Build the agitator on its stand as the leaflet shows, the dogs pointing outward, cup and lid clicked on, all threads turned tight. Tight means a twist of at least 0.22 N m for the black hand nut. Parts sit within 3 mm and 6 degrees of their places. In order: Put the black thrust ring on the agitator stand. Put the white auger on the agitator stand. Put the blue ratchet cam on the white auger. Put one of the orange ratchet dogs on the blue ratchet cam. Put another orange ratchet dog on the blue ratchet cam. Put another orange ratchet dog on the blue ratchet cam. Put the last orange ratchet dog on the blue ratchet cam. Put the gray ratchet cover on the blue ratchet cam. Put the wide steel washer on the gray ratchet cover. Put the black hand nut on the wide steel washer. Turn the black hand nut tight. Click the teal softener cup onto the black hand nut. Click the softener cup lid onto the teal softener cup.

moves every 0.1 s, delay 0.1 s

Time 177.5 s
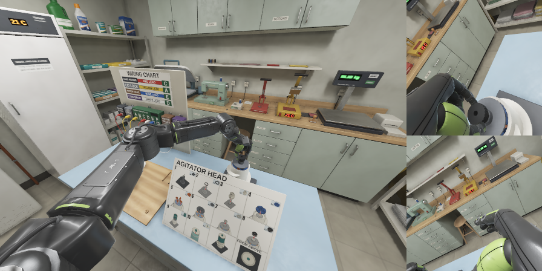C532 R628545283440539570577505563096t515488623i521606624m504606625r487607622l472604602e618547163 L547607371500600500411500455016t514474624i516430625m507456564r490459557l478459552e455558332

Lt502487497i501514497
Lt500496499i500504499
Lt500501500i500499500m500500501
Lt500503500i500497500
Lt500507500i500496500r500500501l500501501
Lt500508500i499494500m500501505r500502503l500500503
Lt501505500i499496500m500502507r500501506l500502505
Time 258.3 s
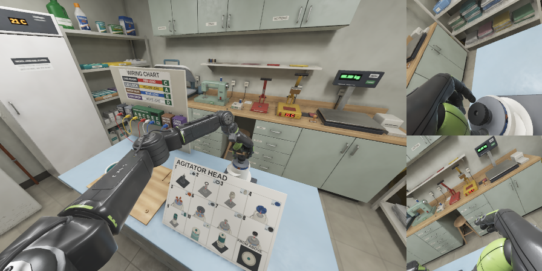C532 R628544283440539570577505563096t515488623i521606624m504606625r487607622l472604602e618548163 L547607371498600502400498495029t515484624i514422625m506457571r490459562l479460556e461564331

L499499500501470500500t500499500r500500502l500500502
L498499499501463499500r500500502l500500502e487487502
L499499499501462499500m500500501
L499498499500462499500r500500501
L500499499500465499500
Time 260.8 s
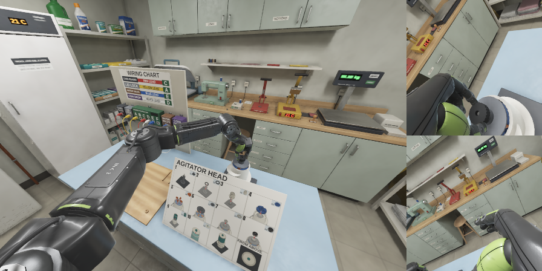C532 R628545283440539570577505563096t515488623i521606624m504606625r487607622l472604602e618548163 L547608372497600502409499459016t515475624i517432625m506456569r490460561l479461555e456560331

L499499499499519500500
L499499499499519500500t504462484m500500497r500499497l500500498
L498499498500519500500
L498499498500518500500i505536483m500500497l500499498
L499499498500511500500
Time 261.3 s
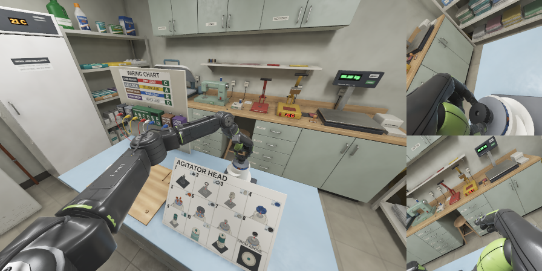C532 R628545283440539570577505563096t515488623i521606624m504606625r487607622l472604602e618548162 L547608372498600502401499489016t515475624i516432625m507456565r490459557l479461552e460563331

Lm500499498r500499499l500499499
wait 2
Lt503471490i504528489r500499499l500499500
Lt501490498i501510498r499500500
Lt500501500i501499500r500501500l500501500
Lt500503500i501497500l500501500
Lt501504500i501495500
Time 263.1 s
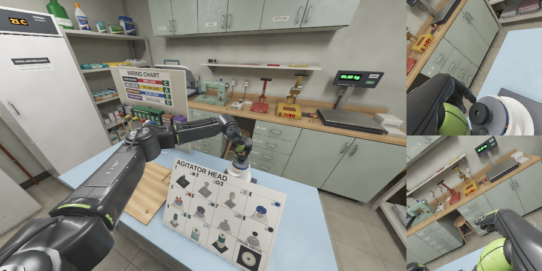C532 R628545283440539570577505563096t515488623i521606624m504606625r487607622l472604602e619548163 L547608372497600502421499439028t515483624i515423625m506457574r490460565l478461559e457558331

L499499499500453499500
L499498499501450499500
L499500499501448499500e542495493
L499500499501447499500
L499499499501448500500
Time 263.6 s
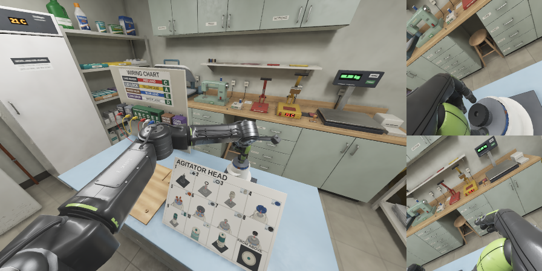C532 R628544284440539570577505563096t515488623i521606624m504606625r487607622l472604602e618547163 L547607372498600502498502400028t515483624i515423625m506457574r490460566l479461560e474556329

L498500498500463500500
L498500498500483500500
hold
hold
hold
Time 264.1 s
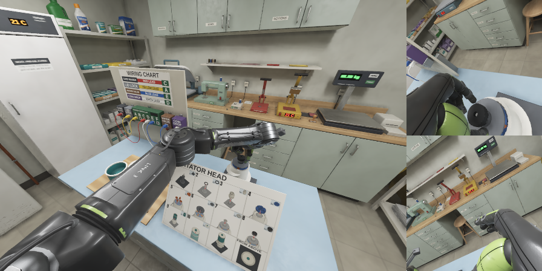C532 R628545284440539570577505563096t515488623i521606624m504606625r487607622l472604602e618548163 L547607372498600503540503408028t515483624i515423625m506457574r490460566l479461560e483557325

hold
L499498498t500495500i500504500
hold
L499498499500499500500i500504500
Lt500496500i500504500
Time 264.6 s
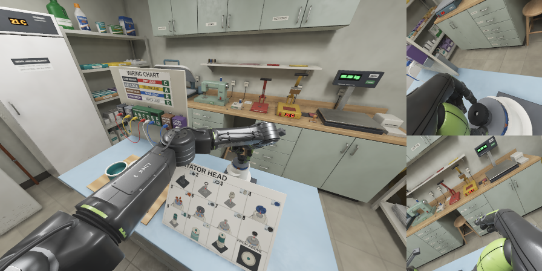C532 R628545284440539570577505563096t515488623i521606624m504606625r487607622l472604602e618548163 L547607372498600503539503408023t515480624i515426625m506457574r490460566l479461560e484557325

Li500504500
L498499500500502500500t500496500i500499500
L498498500500508500500t500499500
L498498499500515500500t501487497i502514497m500500499r500500499l500500499
L498498500500518500500t502473491i503529491m500500497r500500497l500500497e482495506
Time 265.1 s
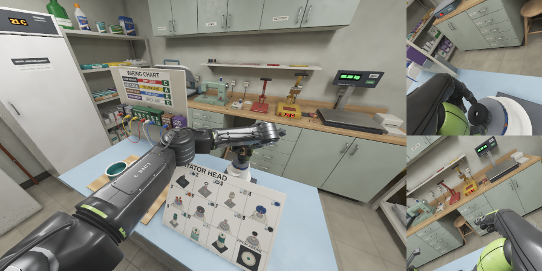C532 R628545284440539570577505563096t515488623i521606624m504606625r487607622l472604602e618548163 L547607372497600502536503407019t515477624i515427625m507457574r490460566l479461560e483557326

L498499500499518500500t502468488i504533488
L498498500499518500500t501467487i505532487m500500497r500500497l501500497
L498498499500519500500t502463484i502535484m500500497r500500497l501499497
L499498500500519500500t508463484m500500497
L497498500500519500500m500500497r500500497l500500498
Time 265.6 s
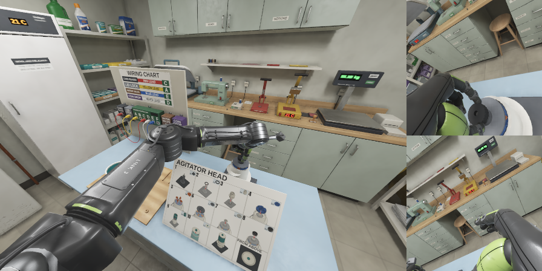C532 R628545284440539570577505563096t515488623i521606624m504606625r487607622l472604602e618548163 L548607371498600502502502400014t512474624i522432625m507457570r491460562l479461556e473556329

L496497500500519500500t509463484i501533485m500500497l500500498
L497498500500518500500t508463484m500500497r500499497l500500498
L497498501499518500500
L498498500499519500500m500500497r499499498l500499499
L498498500500519500500t501464484m500499498r499499499l500499499e487499501
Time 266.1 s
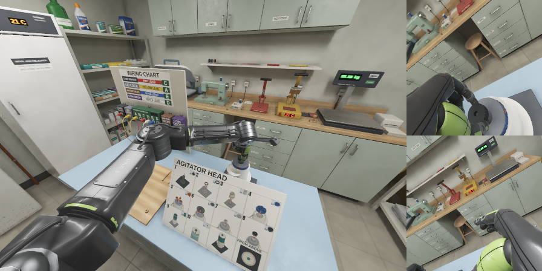C532 R628545283440539570577505563096t515488623i521606624m504606625r487607622l472604602e618548163 L547607371498600502465501406015t521474624i517432625m507457565r491459557l479460552e463557331

L499497500500519500500
L499497500500519500500t498467487i504530488m500499499r500499499l500499499
L498497500500518500500t499464485i505534485m500499499r500499499
L498497500500513500500t498464484r500498499
L498497500500509499500
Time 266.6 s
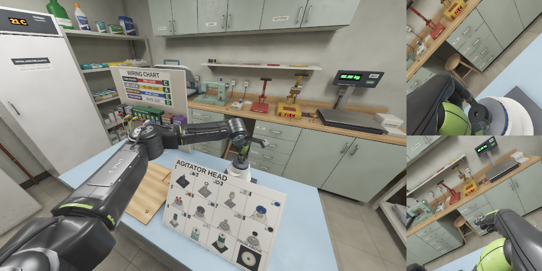C532 R628545283440539570577505563096t515488623i521606624m504606625r487607622l472604602e618548163 L547607371497600502438500421015t521474624i514432625m507455563r490458556l478458551e459558331

L498497500500506499500t497464485
L498497500500506500500
L498497501500506500500
L498497501500506500500
Lt495464485
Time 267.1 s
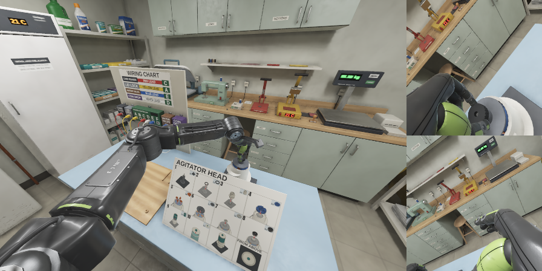C532 R628545283440539570577505563096t515488623i521606624m504606625r487607622l472604602e618548163 L547607371498600502428500431016t521474624i515432625m507455563r490457556l478458551e457559331

hold
hold
L498497500500505500500
L498497501500510500500
L498497501500512500500
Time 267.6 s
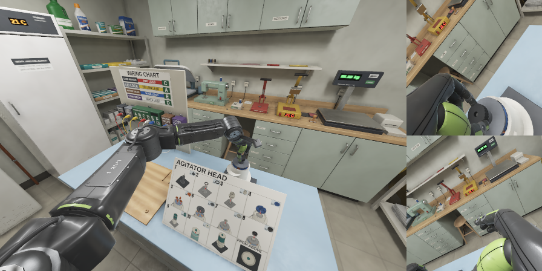C532 R628545284440539570577505563096t515488623i521606624m504606625r487607622l472604602e618548163 L547607371497600502423499437016t520474624i515432625m507455563r490457556l478458551e456559332

L498497501500512500500t495464484i506535484
L498497501500512500500
L498497501500512500500e502500500
L498497501500512500500
L498497501500512500500
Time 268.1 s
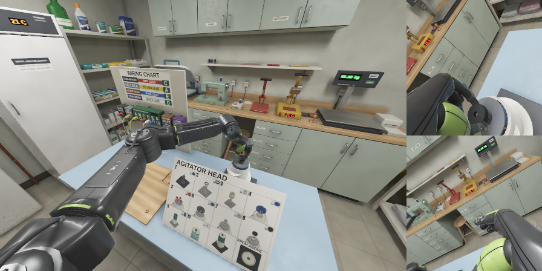C532 R628545284440539570577505563096t515488623i521606624m504606625r487607622l472604602e618548163 L547608371498600502412499453016t516475624i518432625m507455563r490457556l478458551e456561332

L498497501500512500500
L498497501500511500500
L498497501500507500500
hold
hold
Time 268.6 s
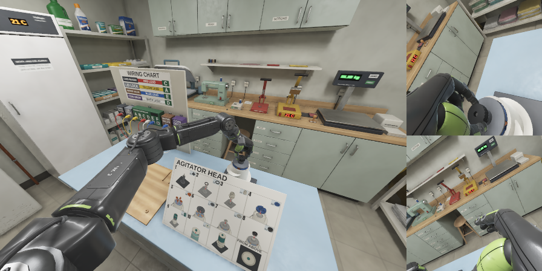C532 R628545284440539570577505563096t515488623i521606624m504606625r487607622l472604602e618548163 L547608371498600502405499470016t516474624i518432625m507455563r490457556l478458551e457562331

L498499500
Lt500464485i503534485
hold
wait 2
Lt501465486i505533485
Lt500483495i502517495
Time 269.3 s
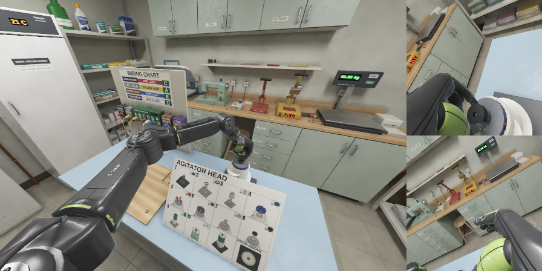C532 R628545284440539570577505563096t515488623i521606624m504606625r487607622l472604602e618548163 L547608371498600502404499471016t515474624i516432625m507455563r490457556l478458551e457562332

Lt500501500i501500500
Lt500502500i501498500
L498499500t499504500i500496500
Lt499509499i499492500m500501503r500502502l500501502
Lt499508500i499491500m500502507r500501504l500501503
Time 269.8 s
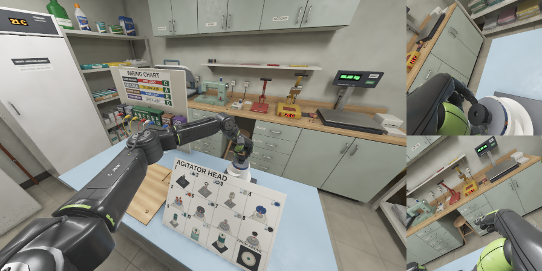C532 R628545284440539570577505563096t515488623i521606624m504606625r487607622l472604602e618548163 L547608371498600502404499471022t516479624i516428625m507455563r490457556l478458551e457562331

Lt500504500i499496500m500502507r500502507l501503504
Lt500499500i499501500m500500506l501501505
Lt500498500m500500505r500500504
Lr500500502l500500503
Lr500500502
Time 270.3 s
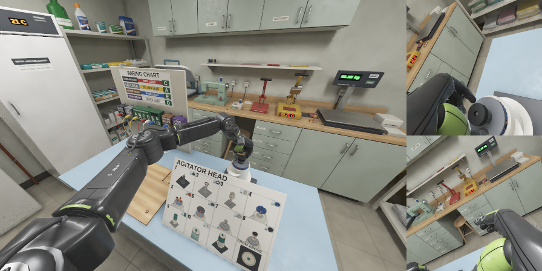C532 R628545283440539570577505563096t515488623i521606624m504606625r487607622l472604602e618548163 L547608371498600502404498471028t515483624i515423625m507457572r490459563l479461557e457562331

Ll500500502
Lr500501501
L499498500500489500500r500501501
L499498500500473500500m500499501e499501500
L498498500501462499500e503509500
L498499500501454499500e511517498
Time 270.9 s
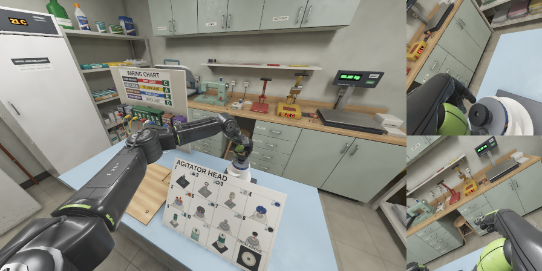C532 R628545283440539570577505563096t515488623i521606624m504606625r487607622l472604602e618548163 L547607371497600502411498454028t515483624i515424625m507457574r490460566l479461560e457562331

L499499500501448499500
L500499500501444499500
L500499500501446499500
L499499499501464500500
hold
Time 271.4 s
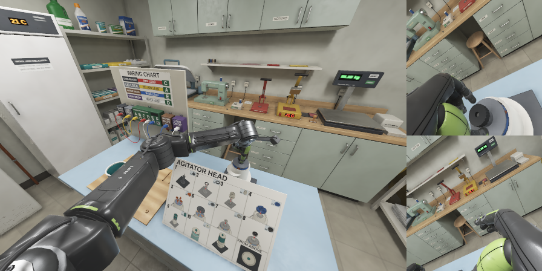C532 R628545283440539570577505563096t515488623i521606624m504606625r487607622l472604602e618548163 L548607372498600502484501401028t515483624i515424625m507456575r490460566l479461560e469566330

hold
L497500499500500500500
hold
hold
Lt500496500i500505500
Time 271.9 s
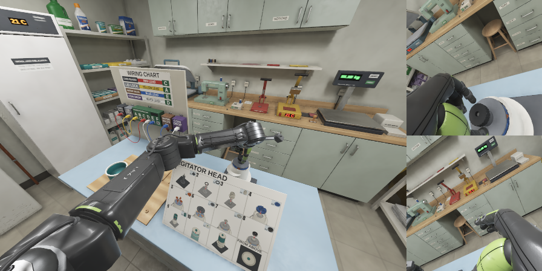C532 R628545284440539570577505563096t515488623i521606624m504606625r487607622l472604602e618548163 L547607372498600502496502400028t515483624i515424625m507456575r490460566l479461560e472566329

L499500499
Lt500496500i500505500
Lt500497500i500505500
Lt500497500i500505500
L499499499500501500500t500497500i500501500
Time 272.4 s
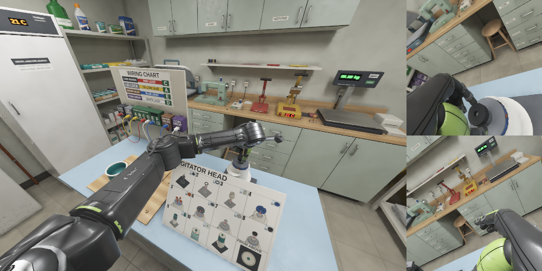C532 R628545284440539570577505563096t515488623i521606624m504606625r487607622l472604602e618548163 L547607372498600502496502400020t515478624i515430625m507456575r490460566l479461560e472566329

L499499499500507500500t500496500i500499500
L499499499500515500500t500494499i501509498m500500499
L499499500500519500500t502480495i504525493m500500497r500499498l500500498
L498499500500519500500t503467488i506537485r500500497l501500497
L499499499499519500500t502464485i507538483m500500497r500500497e486499502
